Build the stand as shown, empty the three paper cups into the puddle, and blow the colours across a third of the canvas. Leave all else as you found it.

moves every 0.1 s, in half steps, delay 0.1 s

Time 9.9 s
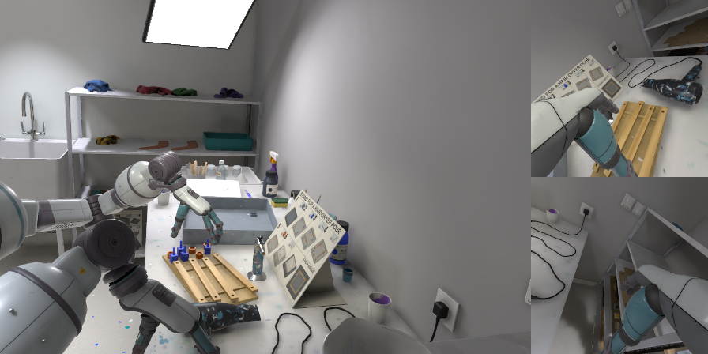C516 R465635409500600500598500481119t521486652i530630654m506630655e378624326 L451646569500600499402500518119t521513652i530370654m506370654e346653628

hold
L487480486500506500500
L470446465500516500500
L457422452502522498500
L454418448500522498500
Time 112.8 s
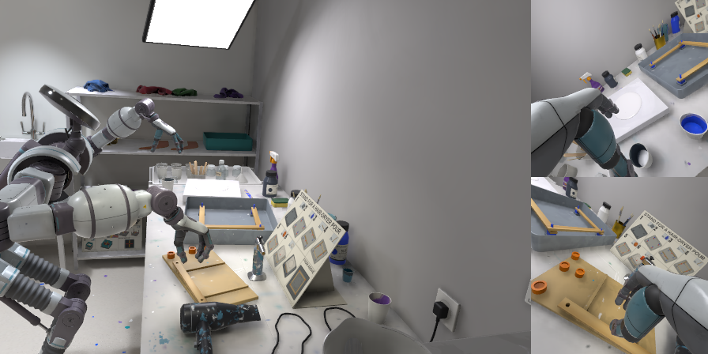C516 R448666565500600500587500548031t522532653i530584654m505584655e330612490 L376628802500600499401500489119t521514652i530370654m506370654e260639826

R495560478
R499544494
R500520500
hold
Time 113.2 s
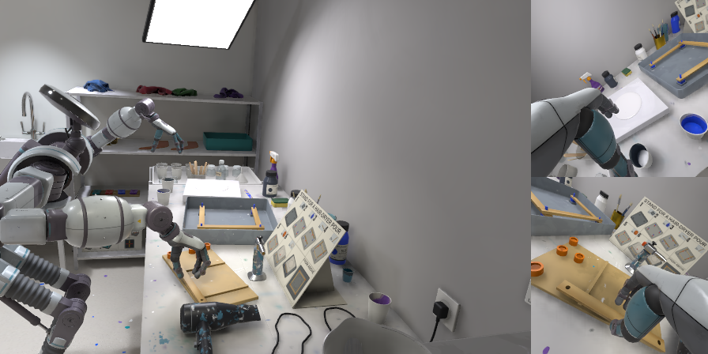C516 R447675562500600499588501547031t522532653i530584654m505584655e329612489 L376628802500600499401500489119t521514652i530370654m506370654e260639826

hold
R500500500
R500510500
R500518500
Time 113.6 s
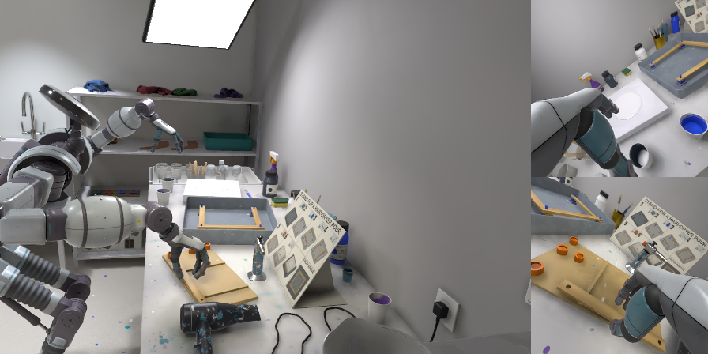C516 R447675562500600499588500547031t522532653i530584654m505584655e328611489 L376628802500600499401500489119t521514652i530370654m506370654e260639826

R500524500502500498500
R500526500
R500516500
hold
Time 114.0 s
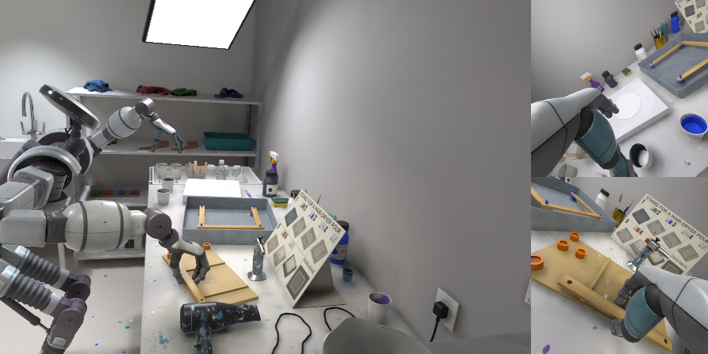C516 R447680562501600500588499547031t522532653i530584654m505584655e328611489 L376628802500600499401500489119t521514652i530370654m506370654e260639826

R500500500
hold
Rt500501500i500499500m501497499
Rt500504500i500496500m501494499
Rm500495500
Rt500504500i500496500m500496500
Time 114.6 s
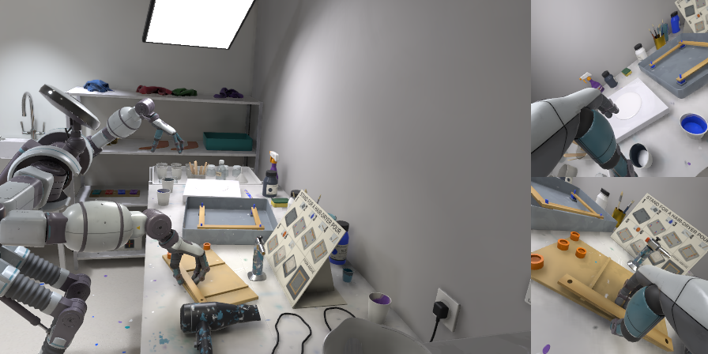C516 R447680562501600500588499547024t522535653i530581654m506579654e328611489 L376628802500600499401500489119t521514652i530370654m506370654e260639826

Rt500503500i500496500m500496500
Rt500499500i500496500m500499500
Ri500496500
Rt500507498i500497499m500498499
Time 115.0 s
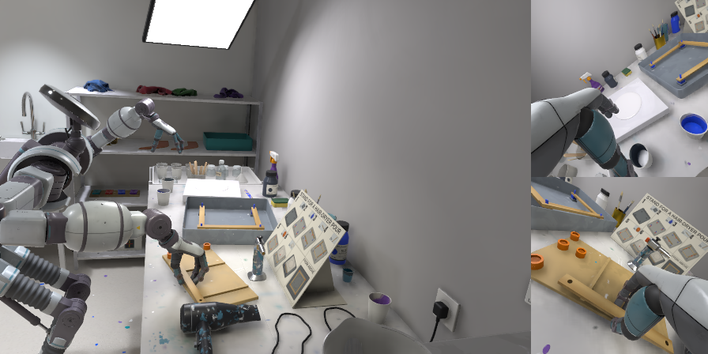C516 R447680562501600500588499547023t522535653i530577655m506578655e328611489 L376628802500600499401500489119t521514652i530370654m506370654e260639826

Rt502523493i500489496m500493497
Rt503535487i500482492m501489495
R500496500t504536486i500479491m501488495
R500474502t504534487i499478492
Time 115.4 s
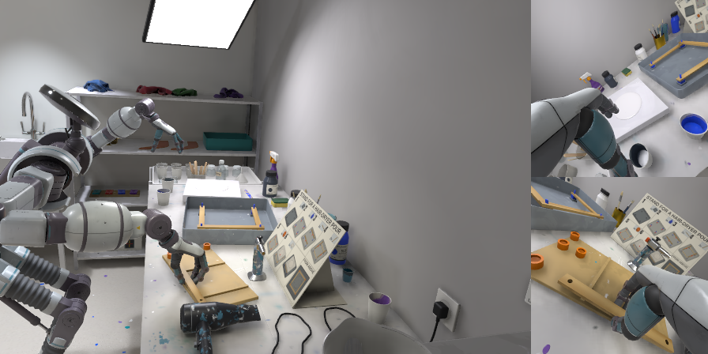C516 R447680562501600500588499547018t522539652i530577654m506577654e328611489 L376628802500600499401500489119t521514652i530370654m506370654e260639826

R501450506i499479492
R503432524500498500500
R504428548500494500500m500487495
R507450572500486502500
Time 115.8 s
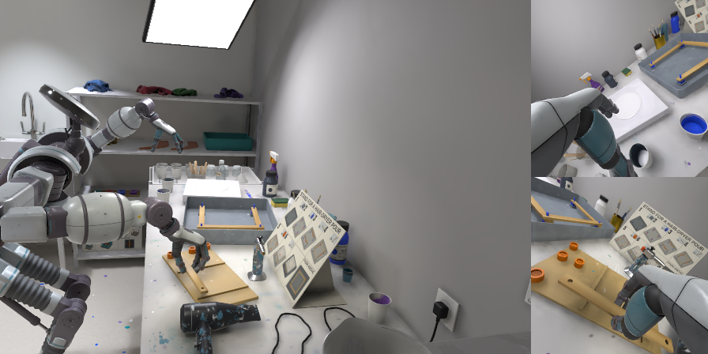C516 R447667567501600500587499549018t522539652i530577654m506577654e331612490 L376628802500600500401500489119t521514652i530370654m506370654e260639826

R512478587498478502500
R515494599500476500500
R514496605500476500500
R510494608500478500500
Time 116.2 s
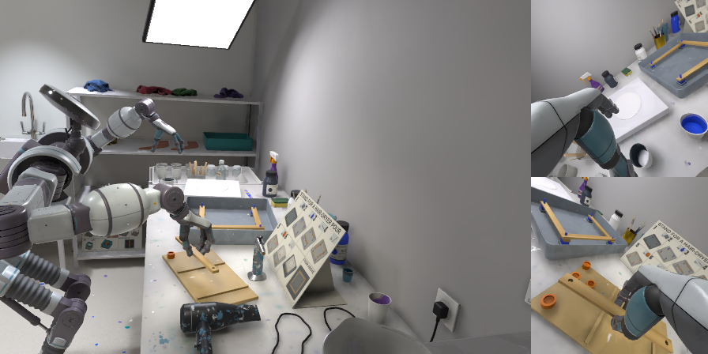C516 R450664588501600500578500563018t522539653i530577654m506577654e347616494 L376628802500600500401500489119t521514652i530370654m506370654e260639826

R510494608502478500500
R512492608502478500500e590524538
R514494605500478500500e591520544
R514494605500478500500e590518549
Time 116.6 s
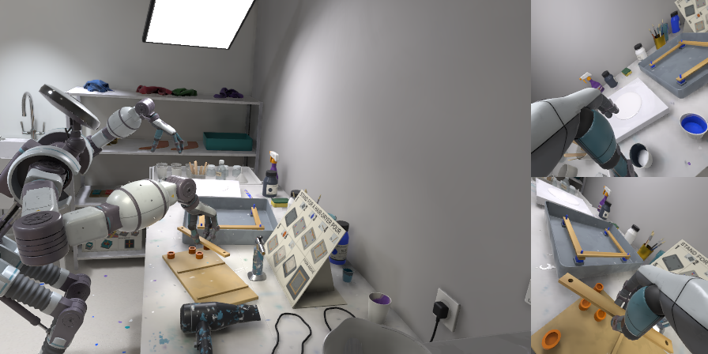C516 R452663608500600500568500573018t522539653i530577654m506577654e362621499 L376628802500600500401500489119t521514652i530370654m506370654e260639826

R512494608502478500500e589518555
R510494608502478500500e586518560
R512494606502478500500e583516562
R512494606502478498500
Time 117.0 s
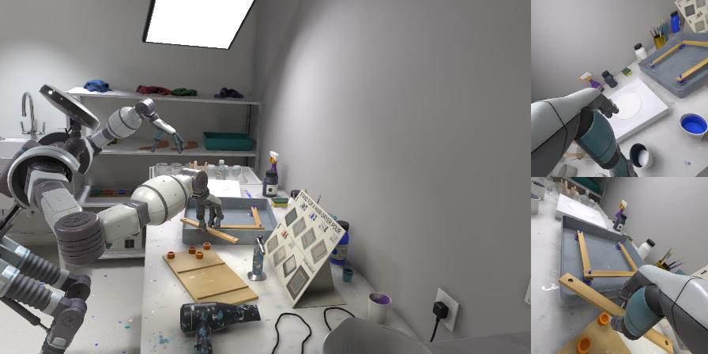C516 R455661634500600500553499585018t522539653i530577654m506577654e386626515 L376628802500600500401500489119t521514652i530370654m506370654e260639826

R512494608500478500500
R512492608500478500500
R512494608502478500500e573506583
R512494606502478498500
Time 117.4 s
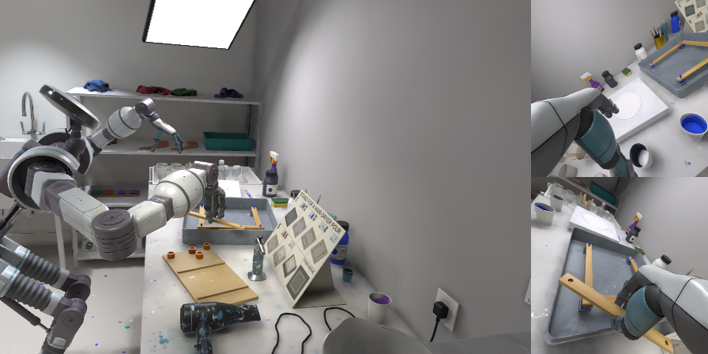C516 R458660658500600500538500592018t522539653i530577654m506577654e403629532 L376628802500600500401500489119t521514652i530370654m506370654e260639826

R512492606502480498500
R512494608502480500500
R512494608500478500500e555504595
R512494606500478498500e551496600
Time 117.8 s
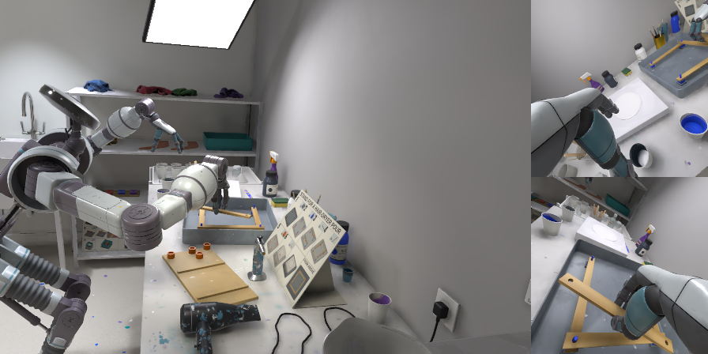C516 R461659678500600501525499597018t522539653i530577654m506577654e413630547 L376628802500600500401500489119t521514652i530370654m506370654e260639826

R512494606502478498500e546498601
R510496608502478500500e540502604
R512492608502478500500e534500605
R512494606502478498500e532496612
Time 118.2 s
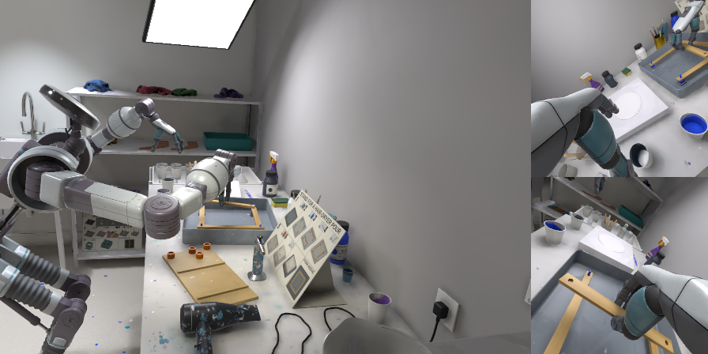C516 R463658701500600501509499600018t522539653i530577654m506577654e424630569 L376628802500600500401500489119t521514652i530370654m506370654e260639826

R512494606500480498500e526494613
R512494606502480498500e520496614
R510498598502480500500e513496610
R506516568502486500500
